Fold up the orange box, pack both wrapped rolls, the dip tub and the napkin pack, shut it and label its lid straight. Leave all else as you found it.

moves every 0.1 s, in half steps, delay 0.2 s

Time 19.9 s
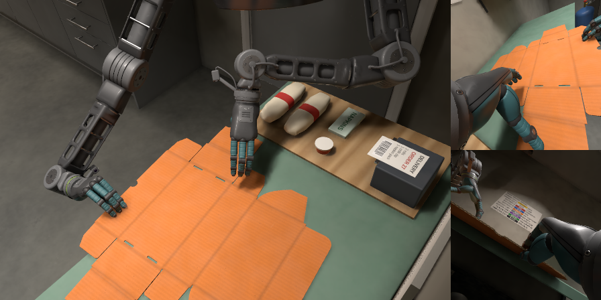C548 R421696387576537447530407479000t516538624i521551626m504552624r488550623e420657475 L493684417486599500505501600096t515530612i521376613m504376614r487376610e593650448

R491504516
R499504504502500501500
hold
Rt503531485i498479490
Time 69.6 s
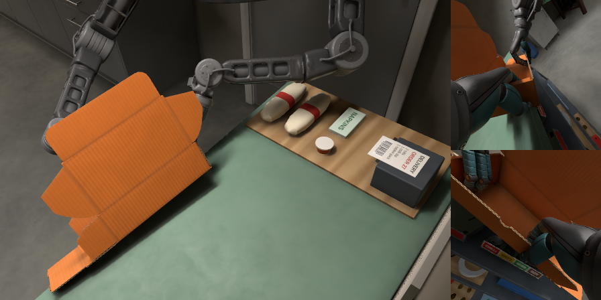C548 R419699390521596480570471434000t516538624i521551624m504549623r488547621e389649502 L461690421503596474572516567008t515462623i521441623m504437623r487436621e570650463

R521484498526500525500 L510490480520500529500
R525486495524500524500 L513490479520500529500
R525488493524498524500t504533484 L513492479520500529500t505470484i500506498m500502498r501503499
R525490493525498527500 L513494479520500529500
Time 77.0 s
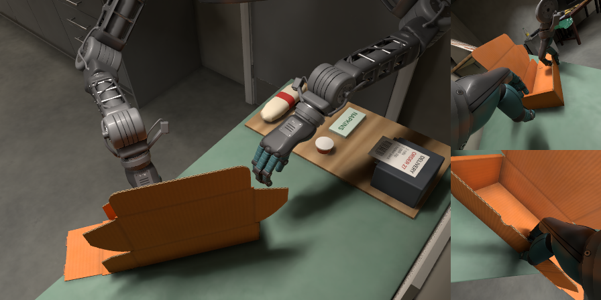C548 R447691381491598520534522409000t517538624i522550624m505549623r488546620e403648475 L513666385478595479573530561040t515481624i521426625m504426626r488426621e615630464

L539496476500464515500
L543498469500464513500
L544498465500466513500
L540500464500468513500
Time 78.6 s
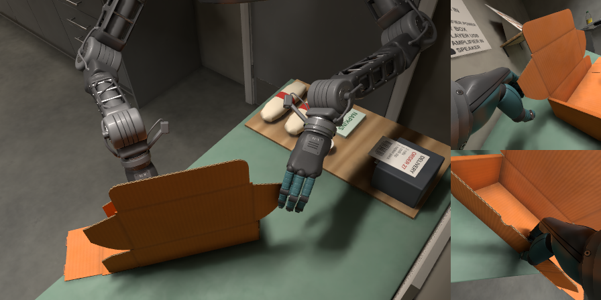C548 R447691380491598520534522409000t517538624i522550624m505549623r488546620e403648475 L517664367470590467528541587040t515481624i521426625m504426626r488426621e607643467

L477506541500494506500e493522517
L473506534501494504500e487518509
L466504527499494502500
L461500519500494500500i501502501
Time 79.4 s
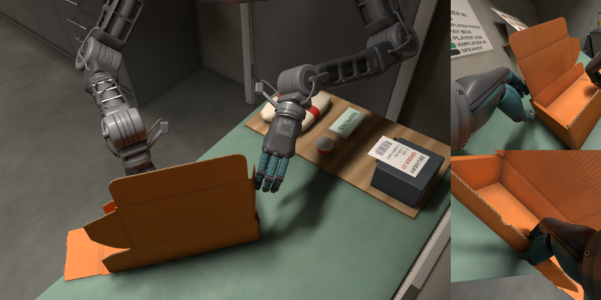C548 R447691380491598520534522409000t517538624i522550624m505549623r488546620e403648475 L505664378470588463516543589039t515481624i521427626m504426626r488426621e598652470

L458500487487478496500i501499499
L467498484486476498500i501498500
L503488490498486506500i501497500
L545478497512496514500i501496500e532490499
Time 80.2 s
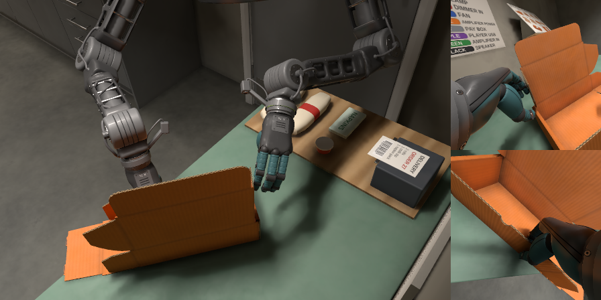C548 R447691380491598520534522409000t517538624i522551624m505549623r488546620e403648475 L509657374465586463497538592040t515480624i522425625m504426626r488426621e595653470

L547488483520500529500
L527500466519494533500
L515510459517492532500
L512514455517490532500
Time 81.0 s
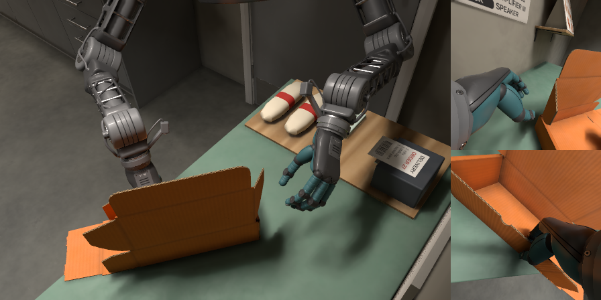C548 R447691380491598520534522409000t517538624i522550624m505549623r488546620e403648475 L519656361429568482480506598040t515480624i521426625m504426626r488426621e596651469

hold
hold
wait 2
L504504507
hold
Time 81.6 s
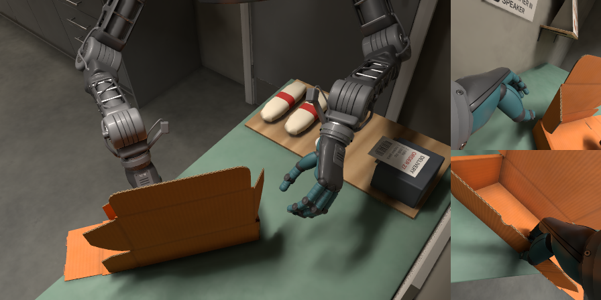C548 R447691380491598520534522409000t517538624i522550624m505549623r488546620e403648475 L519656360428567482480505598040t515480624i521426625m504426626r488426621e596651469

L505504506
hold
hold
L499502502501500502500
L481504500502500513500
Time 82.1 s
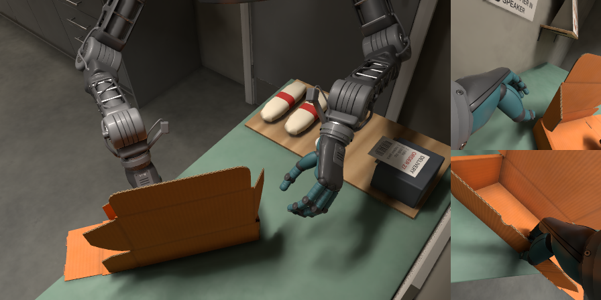C548 R447691380491598520534522409000t517538624i522550624m505549623r488546620e403648475 L519657360428567482480505598040t515480624i521426625m504426626r488426621e596651469

L462508501504500522500
L455508503504500520500
L459504504500500515500
L461504505499500510500
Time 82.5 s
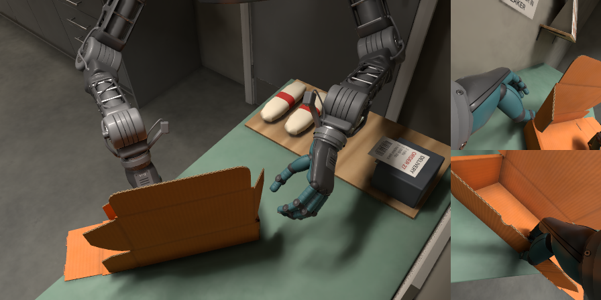C548 R447691380491598520534522409000t517538624i522551624m505549623r488546620e403648475 L511657360420558483479500598040t515480624i521426625m504426626r488426621e591653469

L458504506500500506500e476502497
L456502501e481492486
L453502496499500502500e481486480
L450500493e470486480
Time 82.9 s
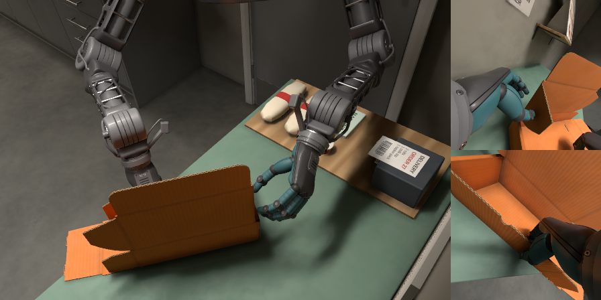C548 R447691380491598520534522409000t517538624i522550624m505549623r488546620e403648475 L502658360417553483480499598039t514480624i521426625m504426626r488426621e586654468

L449502495e463490484
L467500498t502500500
L489502501
Lt502500500
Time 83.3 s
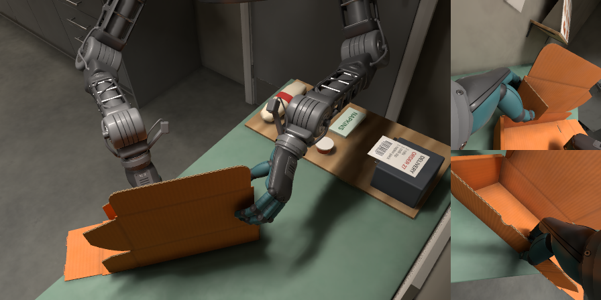C548 R447691380491598520534522409000t517538624i522551624m505549623r488546620e403648475 L492657359417553483480500598040t514481624i521426625m504426626r488426621e580651465

hold
Li500505500m500507500r500506500
L504502499t501500500i500511500m500513500r500512500
L504502495i500511500m500513499r500512500
L504502493i500511500m500506499r500510500
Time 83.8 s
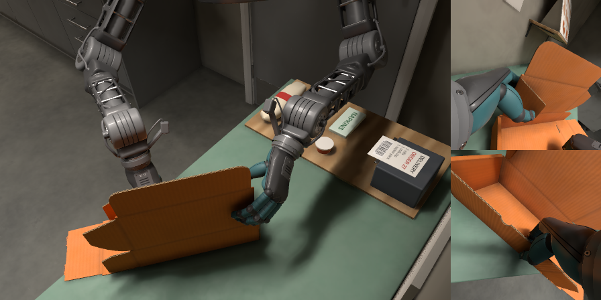C548 R447691380491598520534522409000t517538624i522551624m505549623r488546620e403648475 L492657359417553483480500598038t515482624i521428625m504430626r488429622e580651465

L504502493t500491499i500501499m500501499r500504500
L506502495t501476495i500506497m500502498
L506502495t503464489i499511495m500507497
Lt503469489i499515494m501508497
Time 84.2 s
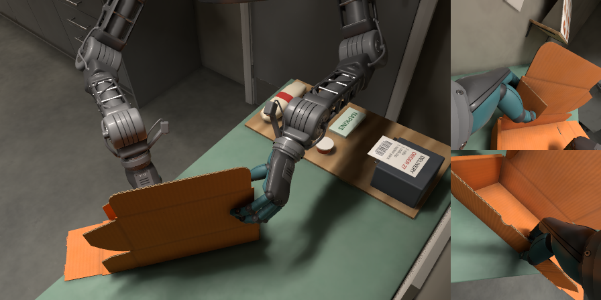C548 R447691380491598520534522409000t517538624i522551624m505549623r488546620e403648475 L492658357417553483480500598027t515480624i521438625m504438625r488440622e579650464

Lt502480493i499519493m501510497r500502500
Lt501487496i499518493m501510497r500505500
Lt500493498i500515495m500508498r500506500
L503502503t501491497i500514495m500507498r500505500
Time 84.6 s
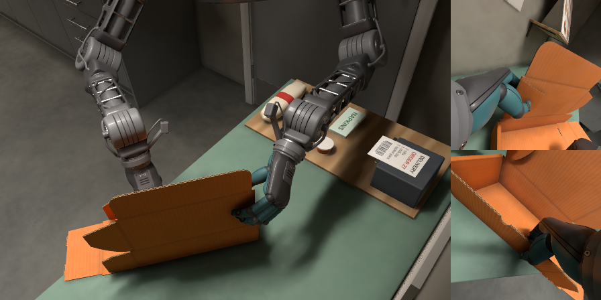C548 R447691380491598520534522409000t517538624i522550624m505549623r488546620e403648475 L492658356417553483480500598003t516461620i520443623m505443623r488441622e579650463

Lt501491497i501512496
Lm500507498r500503499
L503502505t500495499i500505498m500503499r500501499
L506502508t500500499i500499500m500499500r500499500
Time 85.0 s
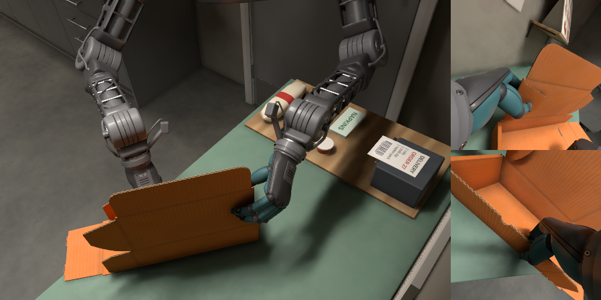C548 R447691380491598520534522409000t517538624i522550624m505549623r488546620e403648475 L493657356417553483480500598003t516464622i521446624m504446624r487446622e579650463

L507502511t500502500i500497500m500496500r500496500
L511502512t500504500i500495500m500495500r500495500
L519502512t499514501i500485500m500487500r500483500
L532502512t499516501i499482500m500487499r501487499
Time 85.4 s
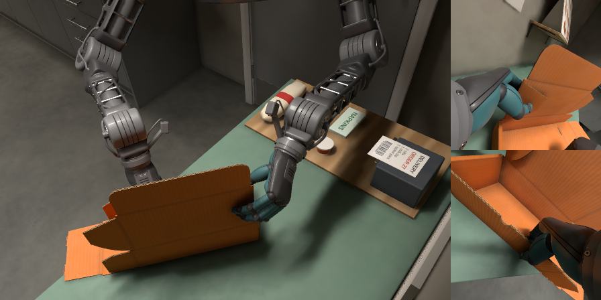C548 R447691380491598520534522409000t517538624i522551624m505549623r488546620e403648475 L493657357417553483480500598011t516468622i521442624m504442625r487442622e581651464

L542500513t499516501i500487501m500487500r501490499
L546500514t500512501i500495501m500493501r500494500
L542502513t500503501i500500501
L536500511t500495501
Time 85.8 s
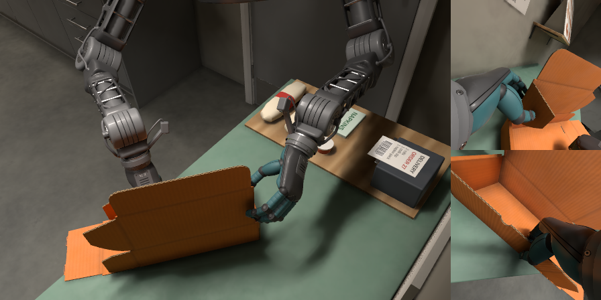C548 R447691380491598520534522409000t517538624i522550624m505549623r488546620e403648475 L501657360417553483479500598045t515486624i521425625m504427625r488428621e587652467

L530500511501500498500
L528502513501500496500t500495500
L528500519501500490500
L532498525503500482500
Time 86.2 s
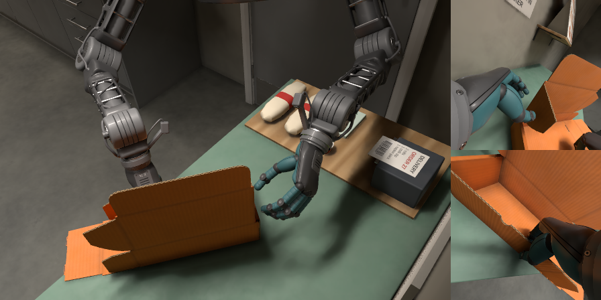C548 R447691380491598520534522409000t517538624i522551624m505549623r488546620e403648475 L508657361417554483479500598041t515482624i521426626m504426625r488425622e592653469

L538496535506500475500
L544496541507500471500e544482501
L534496531506500479500
L517498514503502490500
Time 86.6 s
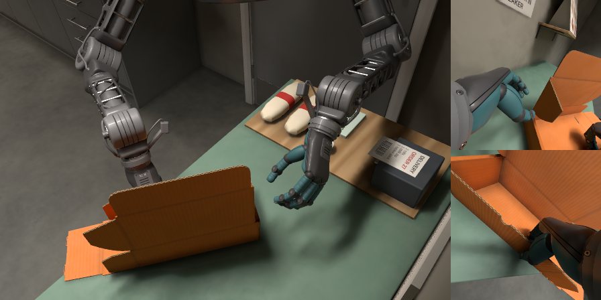C548 R447691380491598520534522409000t517538624i522551624m505549623r488546620e403648475 L516657368428568484479500598040t515481624i521426626m504426625r488425622e599651471

hold
hold
R512512516 L512504535498504485500
R523504526502502501500 L521506569497508470500
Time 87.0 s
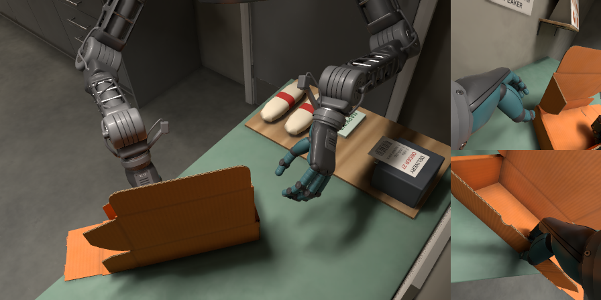C548 R447691380491598520534522409000t517538624i522550624m505549623r488546620e403648475 L518657369431571485480500598040t515481624i521426626m504426625r488425622e601650471

R542504540502506501500 L525510583498510466500
R554504550502508501500 L522510580498512466500
R558504551502508501500 L519508575496512465500
R561504552502508501500 L520508577497512463500
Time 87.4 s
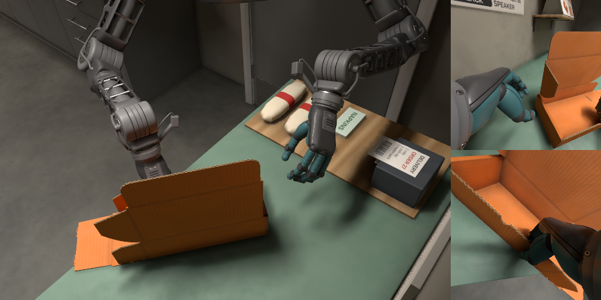C548 R453691386492598521532522408000t517538624i522551625m505549623r488546620e403649476 L522659383446583487485506599040t515481624i521426626m504426625r488425622e608650474

R561504552502508501500 L520508577499512464500e534484512
R561504552502508501500 L520510577499510464500e533482510
R561504552502508501500 L520510577498510466500
R559506552502508501500 L520510577498512466500
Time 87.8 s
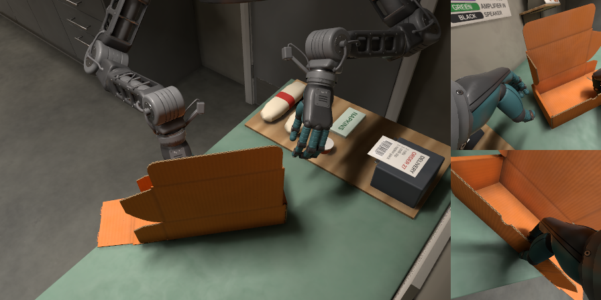C548 R468691398493598521525522406000t517538624i522551625m505549623r488546620e407654480 L529661402472595488497512599040t515481624i521426626m504426625r488425622e617646479

R559506552502508501500t502533483i498481491m500493496 L522510580499512464500
R556506549502508501500 L519510573498510466500
R536506534 L513506546498506479500
R512506514
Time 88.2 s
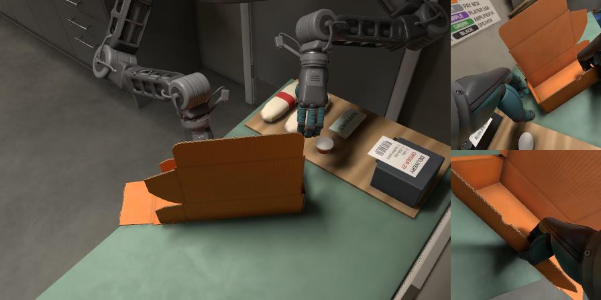C548 R481691408494598521519522404000t517539624i520552625m505549623r488546620e412659482 L534663418496599486508514599040t515481624i521426626m504426625r488425622e621645481

hold
R499506502 L498500499
hold
hold
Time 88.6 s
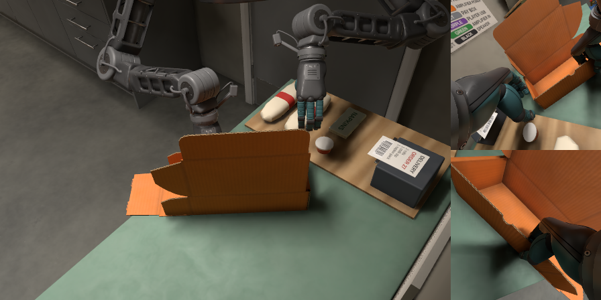C548 R482691410494598521519522404000t517539624i519552625m505549623r489546620e412659482 L535663420499599486510514599040t515481624i521426626m504426625r488425622e622644482

L498500499
L496500499
hold
Rt502532483i500481490r499500500
hold
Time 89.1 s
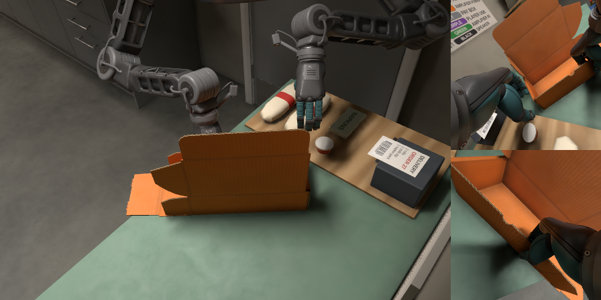C548 R482691410494598521519522404000t517538624i520551625m505549623r488546620e412659482 L534663420499599486510514599040t515481624i521426626m504426625r488425622e621645481

L500500500
Rt501521492i500488495m500496498
Rt500504499i500498499m500499500r501500500
Rt500498500i499502500m500502500r500502500
Rt500497499i499504500m500504500r500504500
Rt499493499i500509500m500509500r500513501
R499502502t499479500i500521500m500521501r499522502
Rt499483500i500521500m500517501r500523501
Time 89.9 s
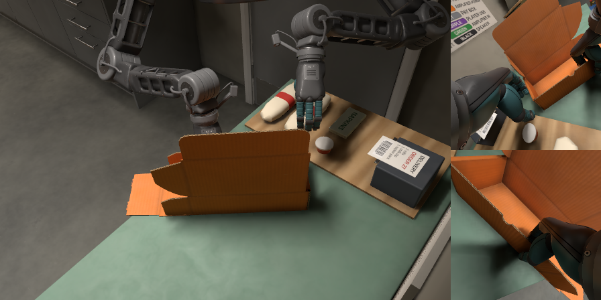C548 R482691410494597522519523404003t517535624i520555625m505552623r488549620e413659482 L534663420499599486510514599040t515481624i521426626m504426625r488425622e621645481

Rt499490501i500513501m499515502r500516501
Ri501504500r500508500
hold
hold
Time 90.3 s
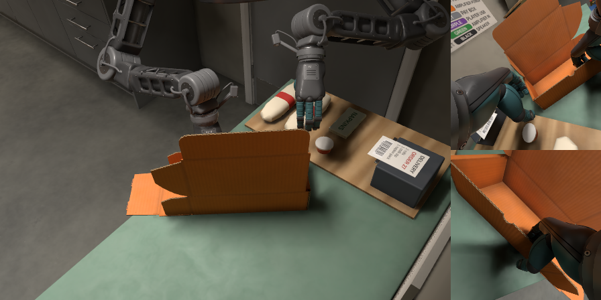C548 R482691410494597522519523404041t515518624i520576625m504572625r488574622e413659482 L534663420499599486510514599040t515481624i521426626m504426625r488425622e621645481

hold
R500486500
R499454502
R501426504
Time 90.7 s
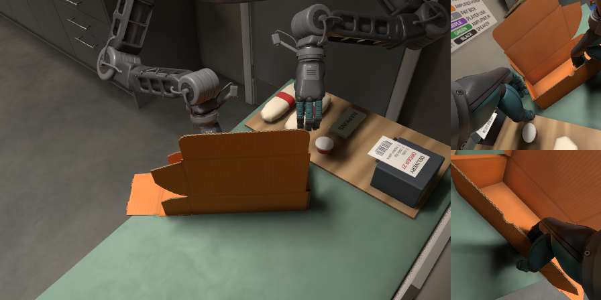C548 R482690410494597522519523404042t515518625i521575625m504575625r487575621e412659482 L534663420499599486510514599040t515481624i521426626m504426625r488425622e621645481

R501416504
R499426504 L490502493
R498450501 L462508480500504500500
R492472500499498498500 L442512470
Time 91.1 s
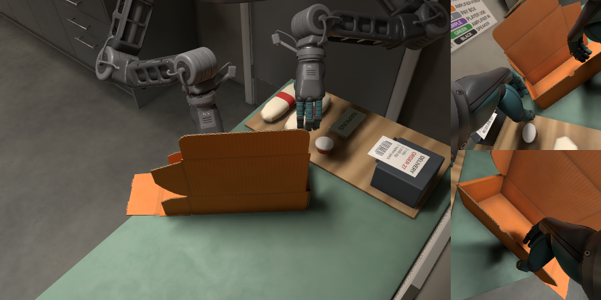C548 R482674411495597522519522404042t515518625i521575625m504575625r487575621e413656477 L533663419499599486510514599040t515481624i521426626m504426625r488425622e620645480

R485482495493496496500 L444512470500504500500e452508464
R473488494488496492500 L456512478502504501500e465502472
R454488486479494485500 L469516484
R437488481473490479500 L474522488502502501500
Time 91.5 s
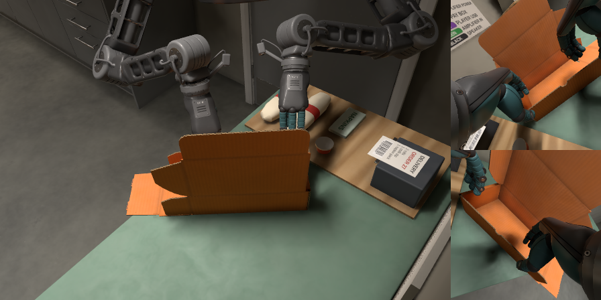C548 R479669410498599517521517404042t515518625i521575625m504575625r487575621e410655478 L522666414498599487513513598040t515481624i521426626m504426625r488425622e611647474

R429490480471488479500 L480528492504502499500
R431490479471488479500 L489536495506502500500
R436490478471488479500 L497548497509500499500
R436488478469490478500e443468577 L501548498509500499500
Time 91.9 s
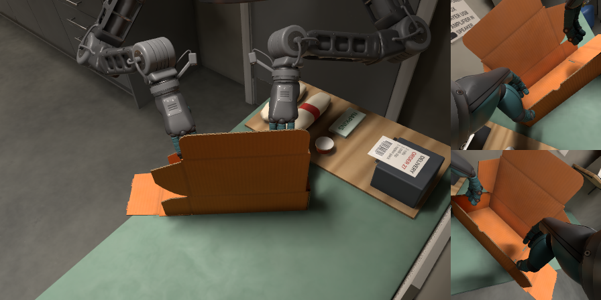C548 R465667405512599497530493405042t515518625i521575625m504575625r487575621e394652494 L518672412498600490514510598040t515481624i521426626m504426625r488425622e607649473

R432490477469490478500 L501528498
R441490480474492482500 L500508500
R468494488486496490500
hold
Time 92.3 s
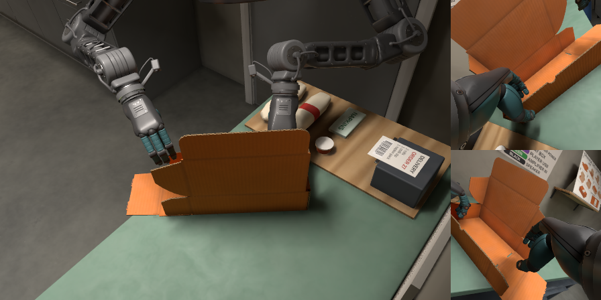C548 R451664400528593477534468411042t515518625i521575625m504575625r487575621e384645508 L518678412499600494515506599040t515481624i521426626m504426625r488425622e606650474

hold
hold
R482506476497496495500 L500524500506500500500t500496500i500506500m500505500r500505500
R463512451495492488500 L499546498513500498500
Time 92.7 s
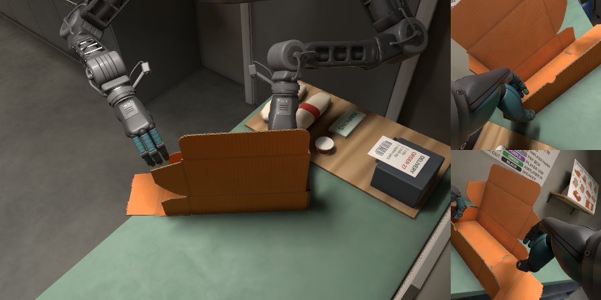C548 R450664399529593476534466412042t515518625i521575625m504575625r487575621e384645509 L518678411499600494515506599040t515481624i521426626m504426625r488425622e606650474

R452512439495492484500 L497556497515500498500t500496500i500506500m500505500r500506500
R454510444495492484500 L499550498513500498500t500496500i500506500m500505500r500506500
R475506467 L502532501t500496500i500506500m500505500r500506500e496500499
R493502489 Lt500496500i500506500m500505500r500506500
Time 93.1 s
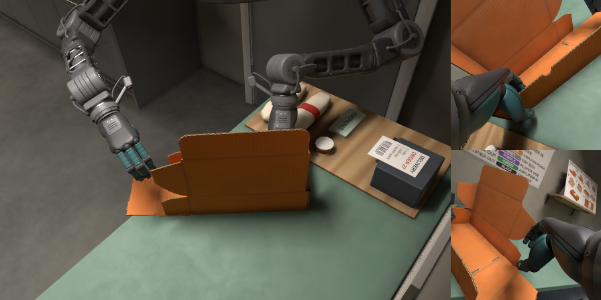C548 R442667388540588475536460416042t515518625i521575625m504575625r487575621e384644504 L518689411501600504515496599029t515476624i521433626m504432625r488432622e604652475

Lt500496500i500506500m500505500r500506500
L500500500502500501500t500496500i500506500m500505500r500506500
Lt500495500i500506500m500505500r500506500
L500502500t500495500i500506500m500505500r500506500
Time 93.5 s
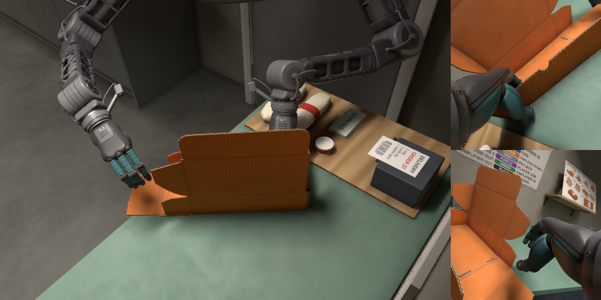C548 R441667386541588475536459416042t515518625i521575625m504575625r487575621e384644504 L518690412501600505515495599017t515472624i521441626m504438626r488440622e604652474

R500500500 L500510500t500495500i500506500m500505500r500506500
L500518500t500495500m500506500r500506500
L500514500t500495500i500501499m500506500
Lt500495500m500505500
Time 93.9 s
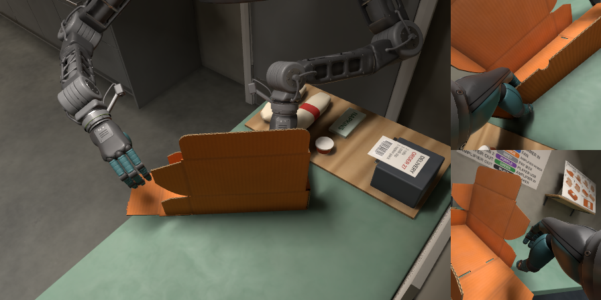C548 R441667386541588475536459416042t515518625i521575625m504575625r487575621e384644504 L518692411500600505514495599004t515466624i521448626m504445626r487447622e604652475

L500510506t501487496i500508497m500502498r500504499
Lt502474489i499516494m500504497
R499506498 L501510504t504465481i498522490m500507495r500503500
R494534477502498501500 L499516504
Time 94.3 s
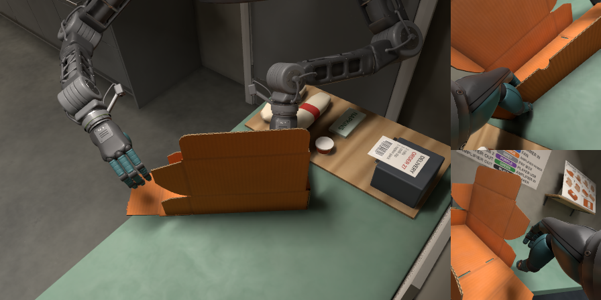C548 R441667386541588475536459416042t515518625i521575625m504575625r487575621e384644504 L518692411500600505514495599000t516463625i522450625m504450624r487452621e604652475

R492560458506498502500 L499520504t503465482i496522489m501506497
R496560457 L501520504
R499546468503500503500
R506536481
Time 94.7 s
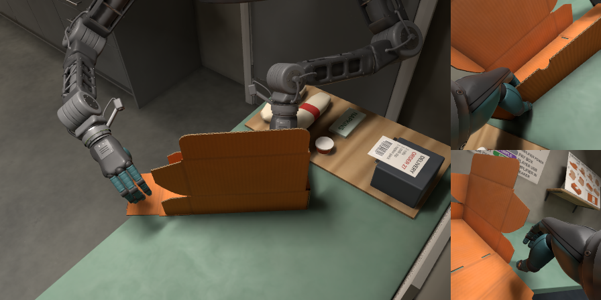C548 R440677379541588478537462415042t515518625i521575625m504575625r487575621e389648497 L518692411500600505514495599000t515464624i521451625m505452623r487453622e604653475

R515532486501500502500
R529528494502500501500
R538520499
R534514506
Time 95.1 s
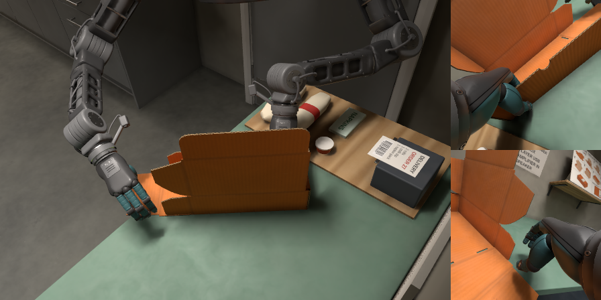C548 R444684376540589479538464415042t515518625i521575625m504575625r487575621e394651493 L518692411500600505514495599000t515464624i521451625m505452623r487453622e604653475

R524510511
R513506525499502502500
R507502538
R507502546499502504500
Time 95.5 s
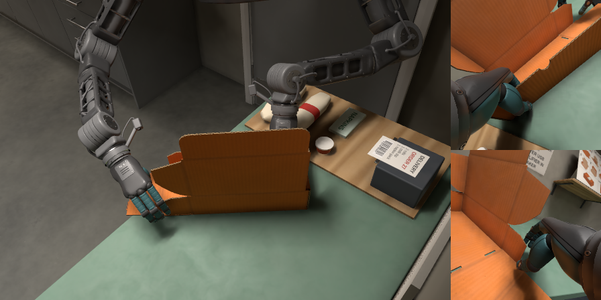C548 R450686378539590479537464415042t515518625i521575625m504575625r487575621e395653495 L518692411500600505514495599000t515464624i521452625m505452623r487453622e604653475

R509502547496504505500
R519504548498506506500
R528506546498506506500i500498501
R534506538498506506500
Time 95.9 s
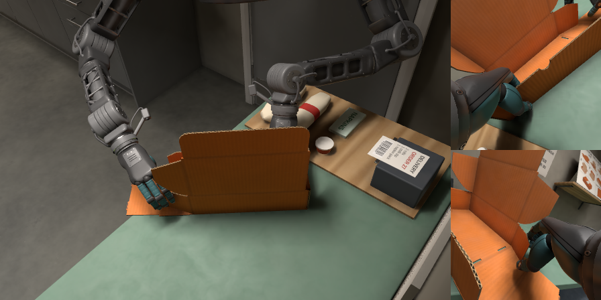C548 R452687388535590476536463414042t515518625i521577625m504575625r487575621e392652503 L518692411500600505514495599000t515464624i521452625m505452623r487453622e604653475

R539506531498506506500i500497500
R538504520499508504500i501497500
R534504511501510504500
R544506501501514509500i501499500
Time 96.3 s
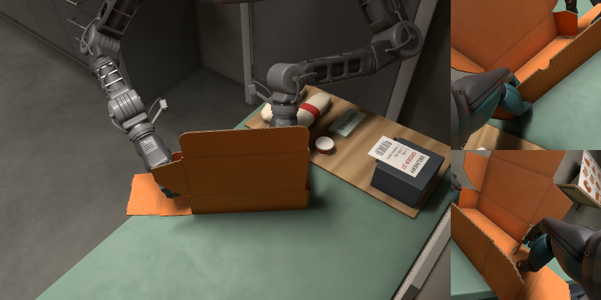C548 R460688394530591473532463413041t515518625i521575626m504575625r487575621e396658509 L518692411500600505514495599000t515464624i521451625m505452623r487453622e604653475

R554508494505520512500
R556506482505524510500
R547504470505524510500
R533504466504520507500i500502500m500501500
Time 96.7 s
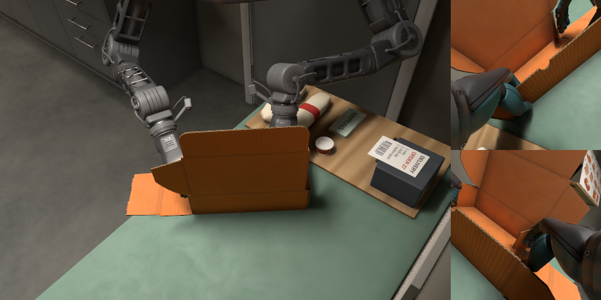C548 R470689392521594472522468408040t515518625i521573626m504574625r487575621e412668508 L518692411500600505514495599000t515464624i521451625m505452623r487453622e604653475

R523504467503512505500
R510504480503506505500
hold
Rm500502500
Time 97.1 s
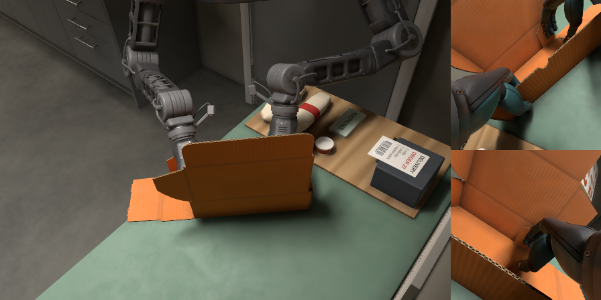C548 R475689386514595472514470406041t515518625i521575626m504574625r487575621e423671502 L517692410500600504514496599000t516463624i521451625m505452623r487453622e604653475

hold
Rm500502500
hold
Rm500503500
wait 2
R492492519499492498500t500489500i500511500m501515500r500511500
R485482535499488496500t500484500i500516500m501522500r500515500
R486480533499490496500m501522499r500514500
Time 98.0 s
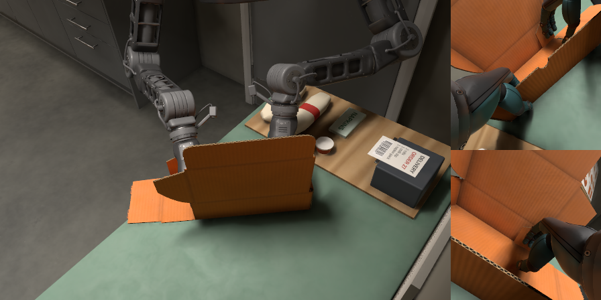C548 R475689386513595472514470406042t515518625i521575626m504575625r487576621e422671503 L517692410500600504514496599000t516463624i521451625m505452623r487453622e603653475

R492476519499492498500m500515498
R495454511499494498500
R490432512499494498500m500503500
R490434514501494498500m500498501
